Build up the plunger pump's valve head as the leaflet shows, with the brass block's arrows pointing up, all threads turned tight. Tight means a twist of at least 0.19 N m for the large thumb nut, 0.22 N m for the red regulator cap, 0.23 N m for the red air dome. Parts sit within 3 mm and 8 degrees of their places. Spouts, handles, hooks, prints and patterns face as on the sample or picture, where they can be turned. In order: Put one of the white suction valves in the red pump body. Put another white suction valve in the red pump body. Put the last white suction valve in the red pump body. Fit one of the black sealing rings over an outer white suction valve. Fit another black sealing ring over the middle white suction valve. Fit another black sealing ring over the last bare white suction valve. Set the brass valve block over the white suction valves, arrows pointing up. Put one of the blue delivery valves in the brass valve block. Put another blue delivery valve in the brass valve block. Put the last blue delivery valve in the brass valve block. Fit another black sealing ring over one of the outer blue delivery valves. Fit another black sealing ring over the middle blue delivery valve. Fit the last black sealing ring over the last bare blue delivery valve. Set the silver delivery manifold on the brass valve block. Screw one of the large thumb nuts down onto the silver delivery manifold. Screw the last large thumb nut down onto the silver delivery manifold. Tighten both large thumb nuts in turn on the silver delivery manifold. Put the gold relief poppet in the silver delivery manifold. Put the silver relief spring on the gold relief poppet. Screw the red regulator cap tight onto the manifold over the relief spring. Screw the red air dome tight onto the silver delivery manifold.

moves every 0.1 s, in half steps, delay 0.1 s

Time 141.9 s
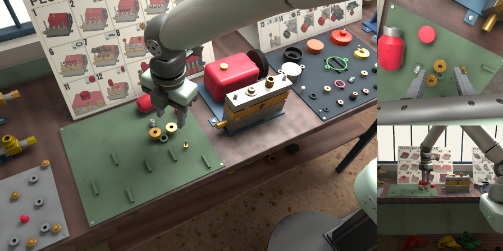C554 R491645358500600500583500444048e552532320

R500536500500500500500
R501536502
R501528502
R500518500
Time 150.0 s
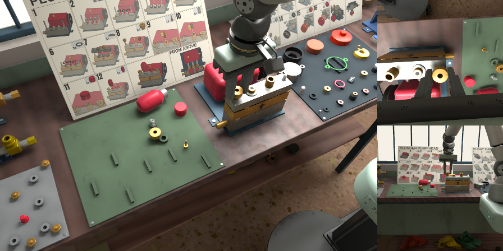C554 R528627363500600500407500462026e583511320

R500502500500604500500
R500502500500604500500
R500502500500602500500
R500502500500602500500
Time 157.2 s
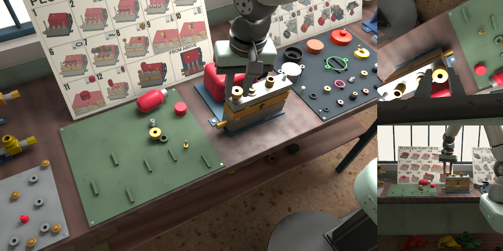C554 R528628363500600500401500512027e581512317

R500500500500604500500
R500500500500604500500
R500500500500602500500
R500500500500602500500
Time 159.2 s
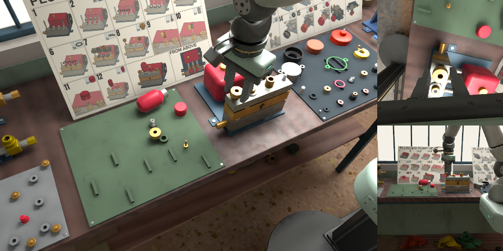C554 R528628363500600500417500556034e580512316

R500500500499396498500
R500500500499396498500
R500500500500398500500
R500500500500398500500
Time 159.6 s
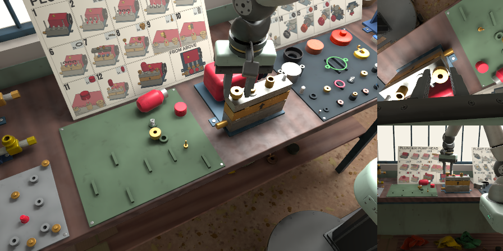C554 R528628363500600500402500479034e582512320

R500500500500396500500
R500500500500396500500
R500500500500396500500
R500500500500396500500
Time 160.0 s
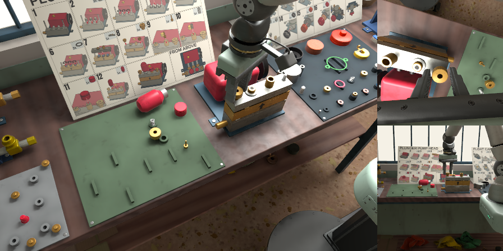C554 R528628363500600500447500415034e584511323

R500500500500396500500
R500500500500396500500
R500500500500400500500
R500500500500418500500
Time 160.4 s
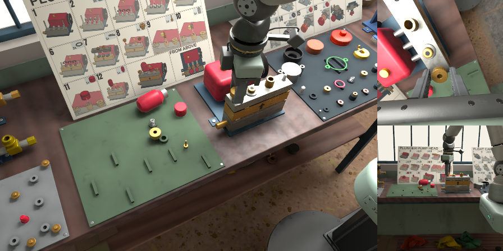C554 R528628363500600500515500401034e586511326

R500500500500438500500
R500500500500466500500
R500500500500490500500
hold
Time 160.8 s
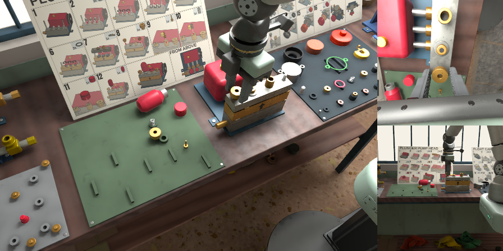C554 R528628363500600500559500419034e587511327

hold
R500500500500530500484
R500500500500560500500
R500500500500582500500
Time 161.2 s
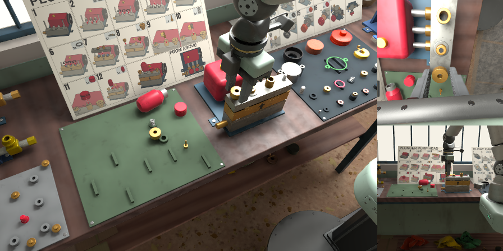C554 R528628363500600500546500411027e586511326

R500500500500596500500
R500500500500600500500
R500500500500602500500
R500500500500602500500e494500492
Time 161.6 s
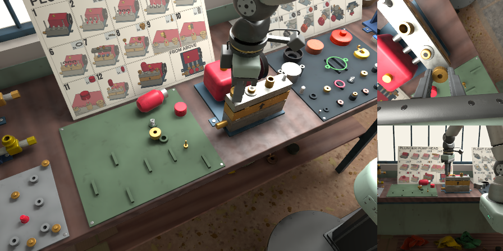C554 R528628363500600500475500403027e584511323

R500500500500602500500
R500500500500604500500
R500500500500602500500
R500500500500602500500
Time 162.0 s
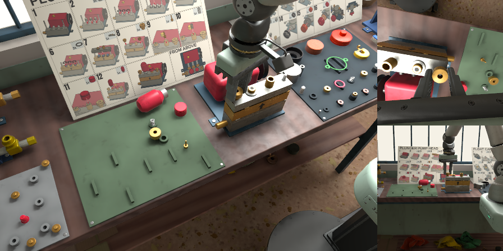C554 R528628363500600500419500442027e583511322

R500500500500602500500
R500500500500602500500
R500500500500602500500
R500500500500602500500
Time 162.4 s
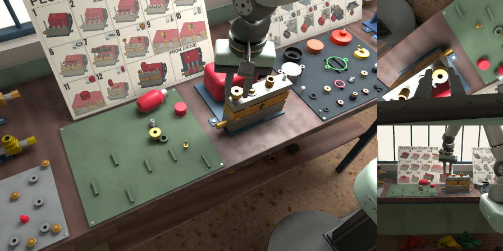C554 R528628363500600500404500526027e580512317

R500500500500604500500
R500500500500602500500
R500500500500602500500
R502500499500602500500
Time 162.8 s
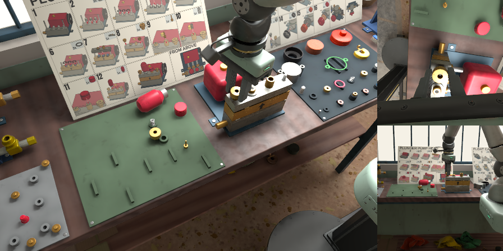C554 R528628363500600500451500587027e577514312

R502500499500598500500
R502500499500582500500
R502500499500562500500
R502500499500534500500
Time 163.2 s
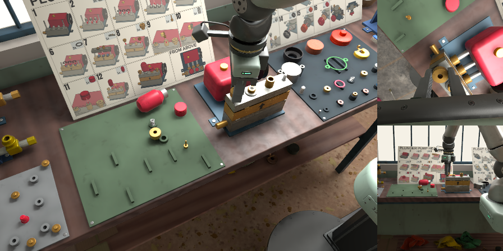C554 R528628363500600500512500599027e574515308

hold
hold
R502500499500500500510
R502500499500500500509
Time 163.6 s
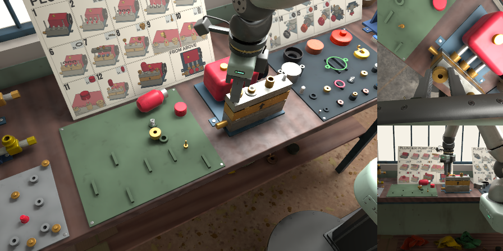C554 R528628363500600500527500596027e573516307

R500500500500498500500
hold
R500498500
R502488499
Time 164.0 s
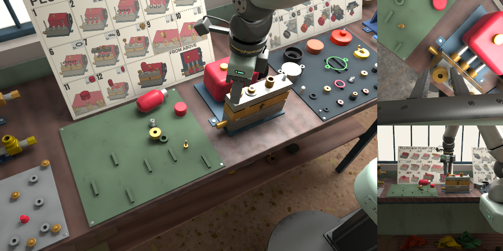C554 R528628363500600500527500596036e573516307

R498478501500496500500
R486468498500480500500
R473466495500462500500
R461484492500444500500
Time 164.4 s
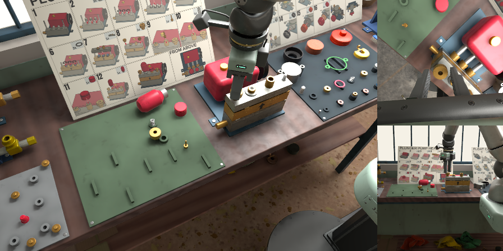C554 R526624363500600500520500598036e575514307

R451504490500428500500
R449516490500422500500
R455520492500422500500
R459520492500424500500
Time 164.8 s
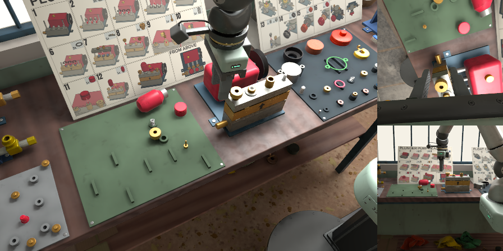C554 R515624361500600500462500592036e571517310

R459520492500424500500
R461520492499422503500
R462520493499422503500
R464518493500422500500
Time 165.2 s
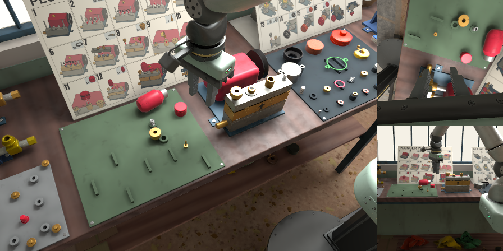C554 R506628359500600500416500555036e566520314

R464520493500422500500
R462520493500422500500
R460520494500422500500
R458520491500424500500
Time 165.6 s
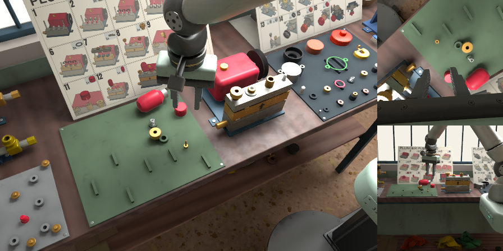C554 R498633358501600500400501497036e561524318

R459522492500424500500
R459524492501424502500e479522530
R456526492499426503500
R461528492498436501500
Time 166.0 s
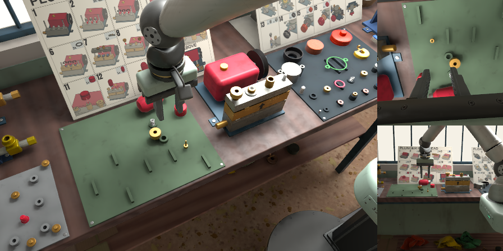C554 R488638356500600500419500442036e556530324

R468528493500448500500
R479524497500466500500
R488520497500484500500
R495512498500494500500
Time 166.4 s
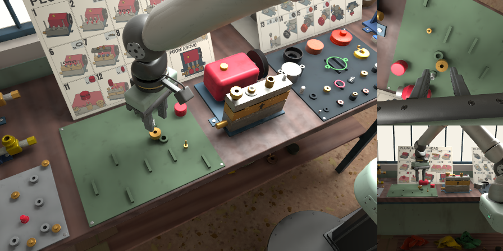C554 R482644355500600500443500418036e551535327

hold
R501500502
hold
R500502500
R500514500
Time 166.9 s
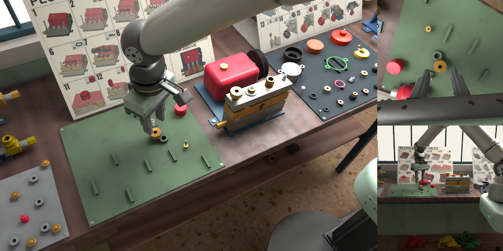C554 R482645355500600500444500417036e551535327

R500528500
R500536500
R500536500501500502500
R500528500
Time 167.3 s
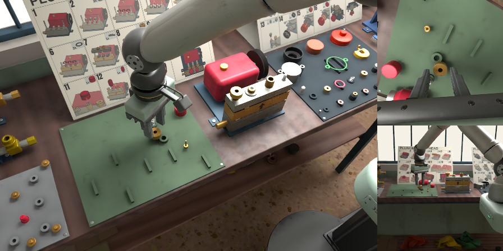C554 R482650355500600500444500417036e549537328

R500518500
hold
hold
R500500500
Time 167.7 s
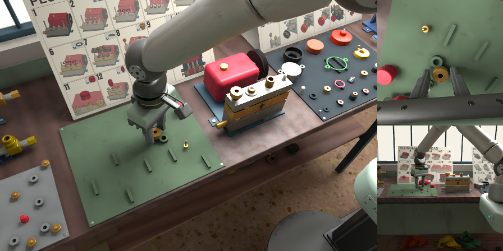C554 R482654355500600500444500417036e548539328

hold
R500500500500500500482
hold
hold
hold
